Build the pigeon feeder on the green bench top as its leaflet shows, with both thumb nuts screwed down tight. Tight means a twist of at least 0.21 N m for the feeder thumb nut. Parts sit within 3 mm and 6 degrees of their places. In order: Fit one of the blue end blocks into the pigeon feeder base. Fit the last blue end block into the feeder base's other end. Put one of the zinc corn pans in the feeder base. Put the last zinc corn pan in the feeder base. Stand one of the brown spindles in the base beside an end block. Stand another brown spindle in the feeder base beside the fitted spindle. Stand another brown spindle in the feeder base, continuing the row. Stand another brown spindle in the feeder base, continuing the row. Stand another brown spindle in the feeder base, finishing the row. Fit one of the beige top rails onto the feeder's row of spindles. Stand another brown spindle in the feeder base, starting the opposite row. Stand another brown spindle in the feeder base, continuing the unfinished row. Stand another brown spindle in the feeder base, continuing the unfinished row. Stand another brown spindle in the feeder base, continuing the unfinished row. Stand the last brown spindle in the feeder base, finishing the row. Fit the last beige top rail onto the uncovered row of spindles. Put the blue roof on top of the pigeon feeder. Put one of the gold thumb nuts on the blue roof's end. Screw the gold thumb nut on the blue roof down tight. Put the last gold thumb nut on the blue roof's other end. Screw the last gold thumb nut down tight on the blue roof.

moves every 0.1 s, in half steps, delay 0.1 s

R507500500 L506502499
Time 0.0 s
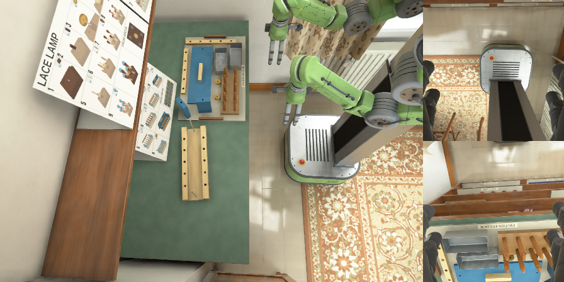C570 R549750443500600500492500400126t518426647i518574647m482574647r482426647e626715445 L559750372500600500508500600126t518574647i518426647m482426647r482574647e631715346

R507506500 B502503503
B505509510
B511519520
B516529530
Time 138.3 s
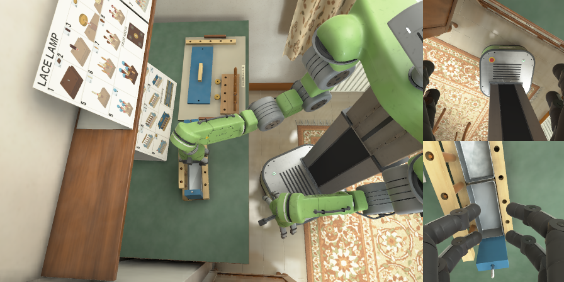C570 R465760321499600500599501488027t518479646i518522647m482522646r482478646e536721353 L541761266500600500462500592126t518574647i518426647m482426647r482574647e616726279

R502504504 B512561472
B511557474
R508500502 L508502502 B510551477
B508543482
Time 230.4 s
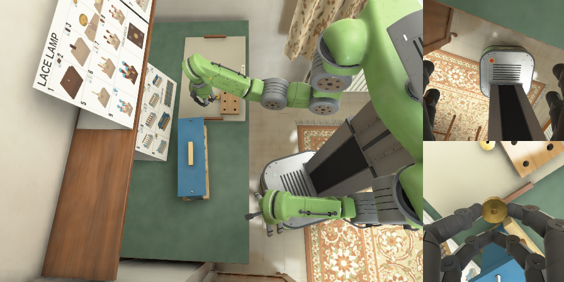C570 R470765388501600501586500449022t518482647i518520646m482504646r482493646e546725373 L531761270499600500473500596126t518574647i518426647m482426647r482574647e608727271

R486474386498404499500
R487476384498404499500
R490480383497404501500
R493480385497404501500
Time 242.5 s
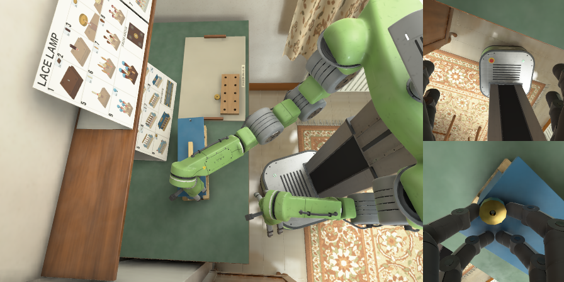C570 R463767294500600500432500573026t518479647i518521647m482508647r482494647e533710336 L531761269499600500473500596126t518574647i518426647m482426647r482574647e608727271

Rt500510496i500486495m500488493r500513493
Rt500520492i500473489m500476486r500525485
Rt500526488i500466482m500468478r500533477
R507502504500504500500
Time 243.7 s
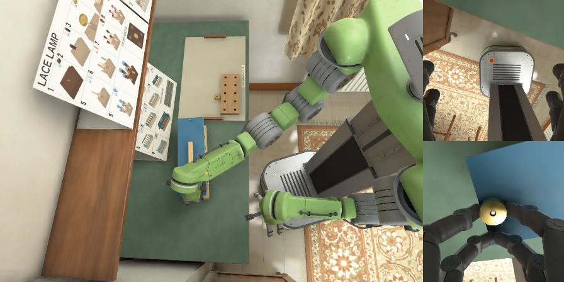C570 R464767290500600500527500596020t518482646i518518646m482506645r482496645e533715334 L531761269499600500473500596126t518574647i518426647m482426647r482574647e608727271

R495502492500618500500
R491502495500618500500
R487502502502620501500
R486500508502622501500
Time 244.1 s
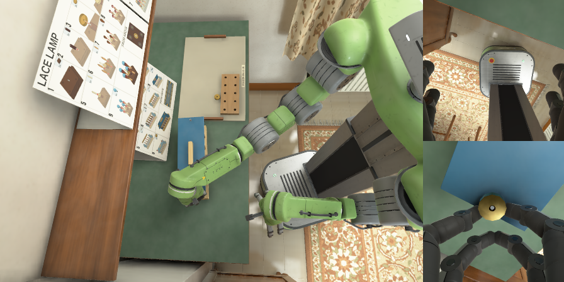C570 R462767286500600500589500545015t516483646i518514645m482506645r482496645e530717331 L531761269499600500473500596126t518574647i518426647m482426647r482574647e608727271

R487500513502622501500i499473486r500532479
R488496519499620502500t501515493i500483491m500467479r500533478
R490498520501618503500
R494498522502620501500t501493504i500510507m500500501r500500501
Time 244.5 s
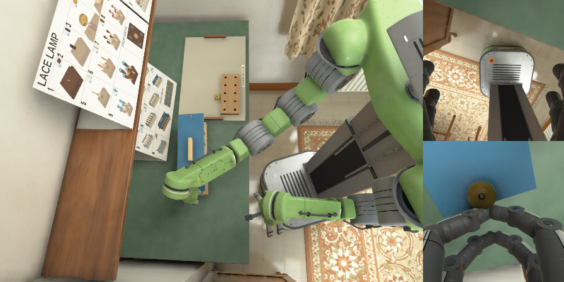C570 R458767286500600500593500463000t517493643i518502640m482506645r482496645e527718330 L531761269499600500473500596126t518574647i518426647m482426647r482574647e608727271

R495498523500620500500t501497503i500506506m500498501
R498500527500618500500t501498503i500505505
R502502527500598500500t501500502i500499502
R506502520500552500500t501501502i500497501
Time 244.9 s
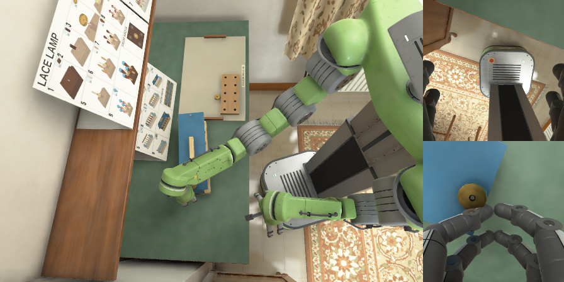C570 R455767289500600500536500407000t517493645i518509646m482507647r482494647e524720330 L531761269499600500473500596126t518574647i518426647m482426647r482574647e608727271

Rt501501502i500495500m500497499
Rt501499501i500496498m500495498r500505498
R512496507500500500500t501508496i500482491m500481491r500519491 L506500501
Rt501517490i500470481m500469481r500530481
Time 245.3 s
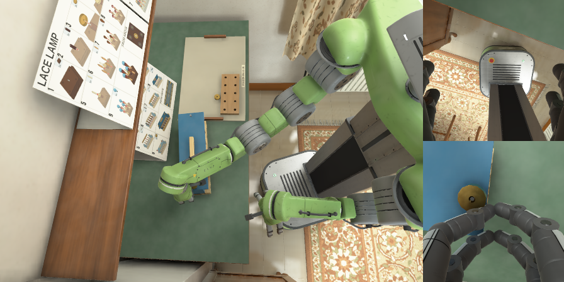C570 R454767290499600500522500402000t517495646i518508647m482506647r482494647e524721331 L531761269499600500473500596126t518574647i518426647m482426647r482574647e608727271

R509498508t501521486i500465476m500464475r500535475
Rt501520487i500467477m500466476
Rt501519487m500467476r500533476
Rt501517488i500468478m500468476r500532476
Rt501511491i500475483m500475482r500524482
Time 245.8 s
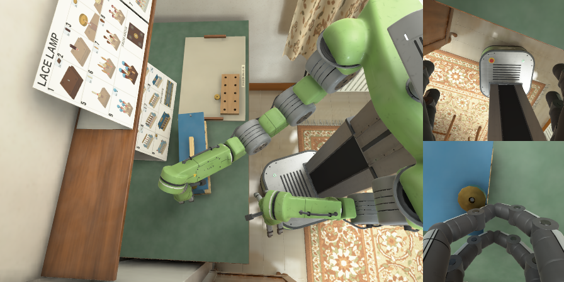C570 R454766290499600500521500402000t518497644i518506646m482505646r482495646e524721331 L531760269499600500473500596126t518574647i518426647m482426647r482574647e608726271

Rt500493498i500497495m500498494r500502494
Rt500477502i500520501m500521500r500479500
Rt500473503i500526503m500527502r500474502
Rt501474505i500523503m500523503r500477503
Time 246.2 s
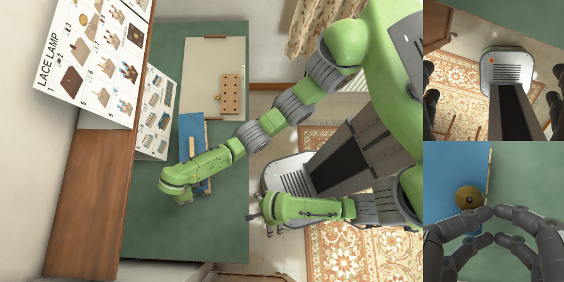C570 R454766289499600500521500402008t518490642i518513645m482513644r482487644e524721331 L531760269499600500473500596126t518574647i518426647m482426647r482574647e608726271

Rt501479504i500511501m500511501r500489501
R510500511t501488503i500503500
Rt500498501i500499500m500500501r500500501
Rt500505500m500499500r500501500
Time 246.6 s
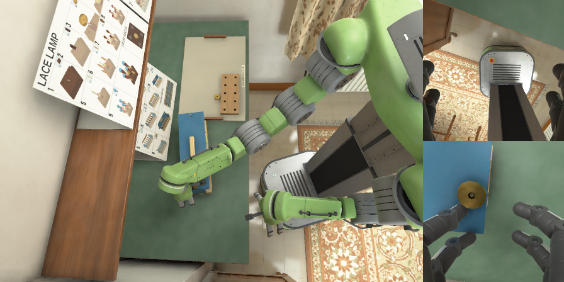C570 R455766290500600500522500402050t519464647i518530647m482530646r482470646e524721331 L531760269499600500473500596126t518574647i518426647m482426647r482574647e608726271

Rt500507499 L506504501
Rt500506500m500498500r500502500
Ri500499500
Rt500503500
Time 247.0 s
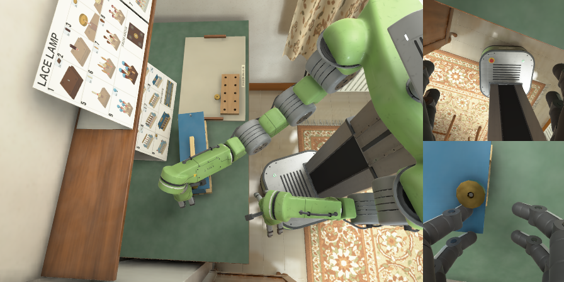C570 R455766290499600500522500402042t518470647i518529647m482528647r482472646e524721331 L531760269499600500473500596126t518574647i518426647m482426647r482574647e608726271

Rt500503499
R510494506t500504499i500499499m500499500r500501500
R510486506
R510482506i500499500
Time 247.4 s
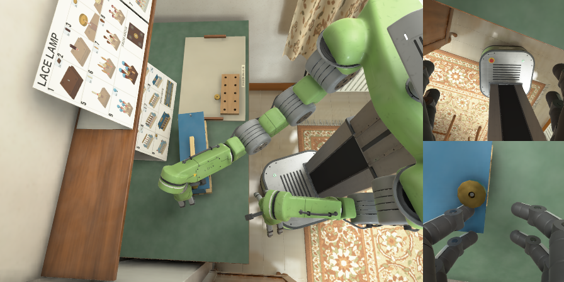C570 R455766290499600500522500402039t518472647i518527647m482527647r482473647e524721331 L531760269499600500473500596126t518574647i518426647m482426647r482574647e608726271

R510482506t500504499
R510486506
Rt500502500
Rt500499501
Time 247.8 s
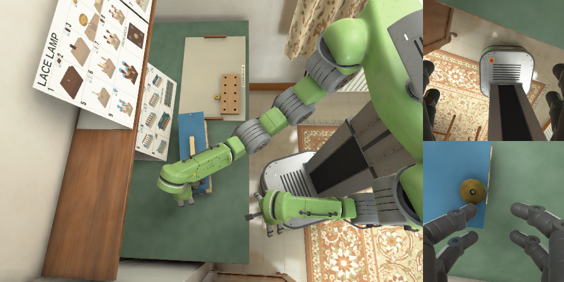C570 R455763290499600500522500402035t518476646i518527647m482527647r482473647e524719331 L531760269499600500473500596126t518574647i518426647m482426647r482574647e608726271

Rt500498501
Rt500498500
hold
Rt500499500
R508498510
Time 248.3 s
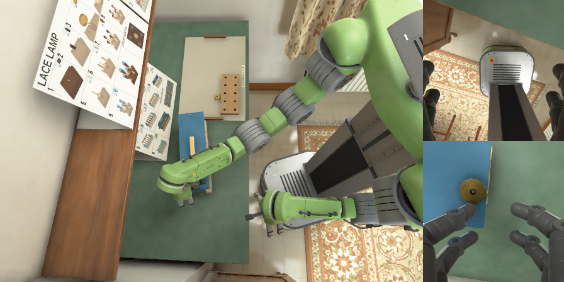C570 R455763290499600500522500402037t518473646i518527647m482527647r482473647e524719331 L531760269499600500473500596126t518574647i518426647m482426647r482574647e608726271

hold
hold
hold
R515500518e477496495 L505506503
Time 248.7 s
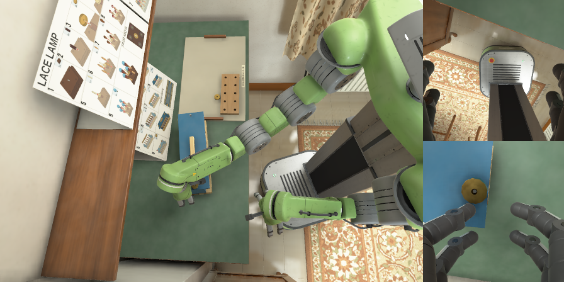C570 R454763290499600500522500402038t518473647i518527647m482527647r482473647e524719331 L531760269499600500473500596126t518574647i518426647m482426647r482574647e608726271

R521498527
R522500533
R521498531
R518506528
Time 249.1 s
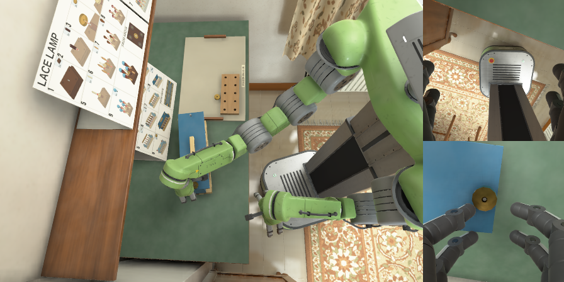C570 R457763294499600499522500402038t518473647i518527647m482527647r482473647e525722333 L531761269499600500473500596126t518574647i518426647m482426647r482574647e608727271

R516512519
R512516512
R509516508
R509510505
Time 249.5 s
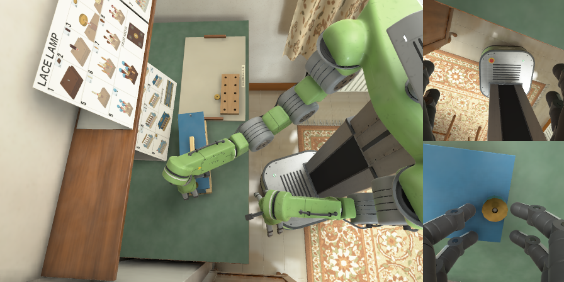C570 R458766297499600500522500402038t518473647i518527647m482527647r482473647e527725335 L531761269499600500473500596126t518574647i518426647m482426647r482574647e608727271

R509504505
hold
hold
R507498507501508498500t500501500i500499500m500499500r500501500
R507496507501516498500t500503500i500497500m500497500r500503500
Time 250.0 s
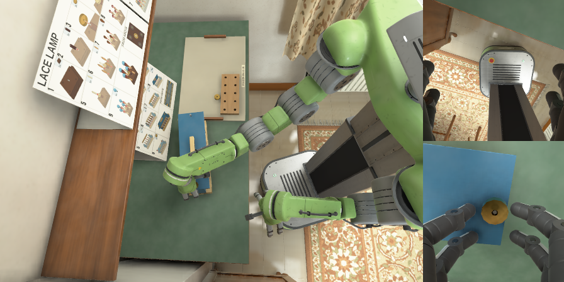C570 R458767297499600500522500402038t518473647i518527647m482527647r482473647e527726335 L531761269499600500473500596126t518574647i518426647m482426647r482574647e608727271

Rt500505500i500494500m500495500r500505500
R509496505500506500500t500505500m500495500r500505500
Rt500505500i500494500m500495500r500505500
Rt500505500i500494500m500495500r500505500
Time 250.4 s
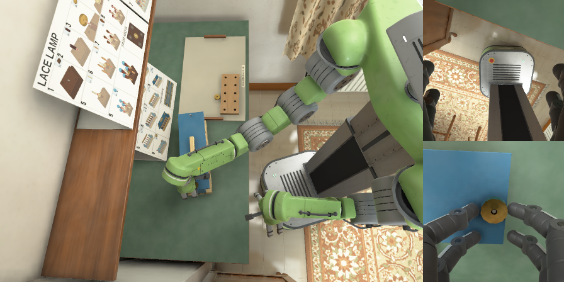C570 R458767297500600500514500401028t518478647i518522647m482522647r482478647e527726335 L531761269499600500473500596126t518574647i518426647m482426647r482574647e608727271

Rt500505500i500499500m500495500r500505500
Rt500500499i500500499m500495500r500505500
Rt500500499m500495500r500505500
Rm500495500r500505500
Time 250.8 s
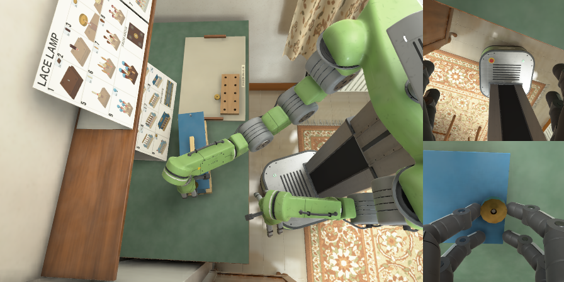C570 R458766297500600500514500401026t518480647i518522647m482517647r482483647e527725335 L531761269499600500473500596126t518574647i518426647m482426647r482574647e608727271

Rm500495500r500505500
Rm500495500r500505500
Rm500495500r500505500
Rm500495500r500505500
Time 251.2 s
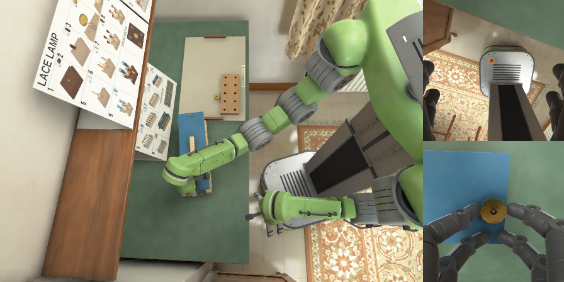C570 R458767297500600500514500401027t518479646i518522647m482512647r482488647e527726335 L531761269499600500473500596126t518574647i518426647m482426647r482574647e608727271

Rm500495500r500505500
Rt500502500i500496499m500496499r500503499
Rt500508497i500487496m500489494r500511494
Rt500514495i500479492m500482489r500518489
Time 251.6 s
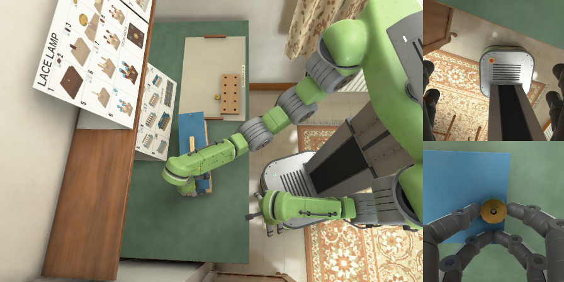C570 R458767297500600500514500401026t518480647i518521647m482507647r482493647e527726335 L531761269499600500473500596126t518574647i518426647m482426647r482574647e608727271

Rt500516493i500477490m500480488r500520488
Rt500516494i500477491m500480489r500520489
hold
hold
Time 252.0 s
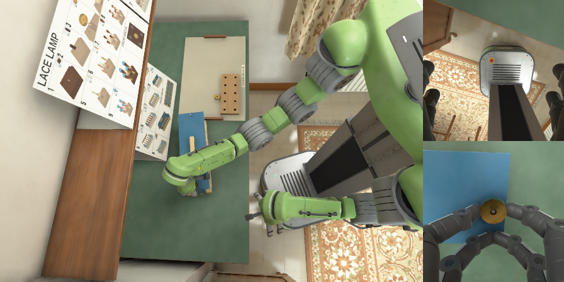C570 R458767297500600500514500401022t518482646i518520646m482505645r482495645e527726335 L531761269499600500473500596126t518574647i518426647m482426647r482574647e608727271

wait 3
R509496505
hold
hold
R508496510502522501500
R509496512502546501500
R510496518500578500500
R512496522500602500500
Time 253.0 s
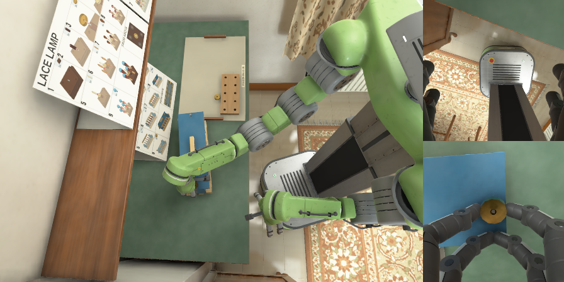C570 R458767297499600500499500400022t518481646i518519646m482505645r482495645e527726335 L531761269499600500473500596126t518574647i518426647m482426647r482574647e608727271

R517496522500616500500
R521496520500618500500
R523496519500618500500
R526496516501616498500
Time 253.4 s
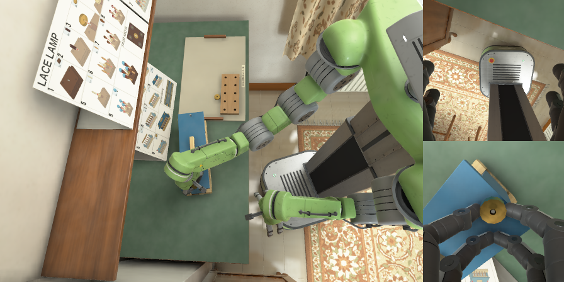C570 R459767300499600500430499429022t518481646i518519646m482505645r482495645e528730337 L531761270499600500473500596126t518574647i518426647m482426647r482574647e608727271

R526496511501618498500
R528496508500614500500
R525496506500594500500
R530496497493572496500t500513495i500485494m500485492r500515492
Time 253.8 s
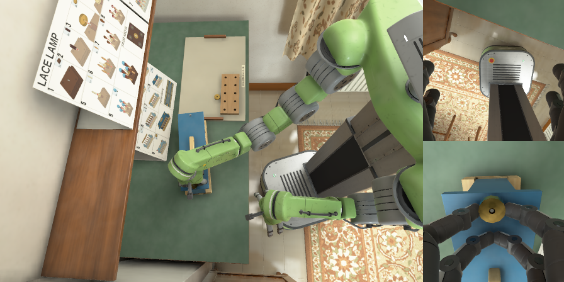C570 R461767302497600502400497501022t518480646i518518646m482505645r482495645e530733337 L531761269499600500473500596126t518574647i518426647m482426647r482574647e608727271

R528496496493544493500t500505499i500495499m500495498r500505498
R525496497t500499500i500501500m500501500r500499500
Rt500499500i500502500m500501500r500499500
Rt500500499i500503500m500501500r500499500
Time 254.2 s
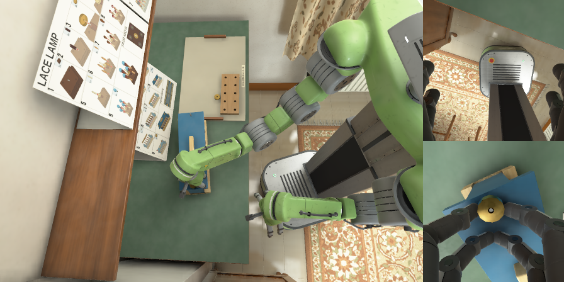C570 R462766303497600503405496532024t518478647i518518646m482506646r482494645e531733337 L531761269499600500473500596126t518574647i518426647m482426647r482574647e608727271

Rt500499500i500503500m500502500r500498500
Rt500496500i500506500m500507500r500493500
Rt500492499i500507500m500516500r500484500
Rt500492500i500505500m500516501r500484501
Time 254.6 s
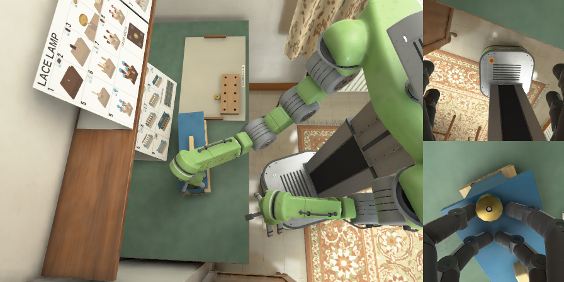C570 R462767303497600503405496532030t519476647i518522646m482509646r482491646e531733338 L531761269499600500473500596126t518574647i518426647m482426647r482574647e608727271

Rt500493500i500501500m500512501r500488501
R526496492493500493500t500495501
R524492491494482494500
R520490494495458492500t500499501
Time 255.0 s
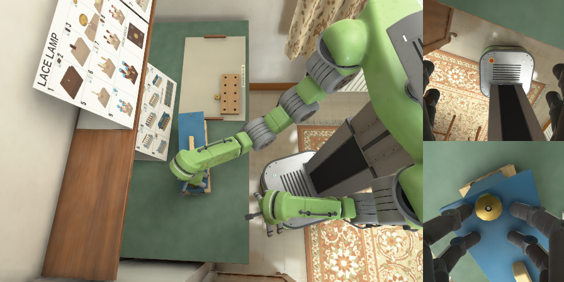C570 R462767303497600503405496531041t519469646i518526646m482525647r482476646e531733338 L531761270499600500473500596126t518574647i518426647m482426647r482574647e608727271

R510490495497422493500t500504500m500501500r500499500
R502492497497396493500
R493492500500380500500t500505500
R492494502502376501500t500505499i500491498m500492498r500508498
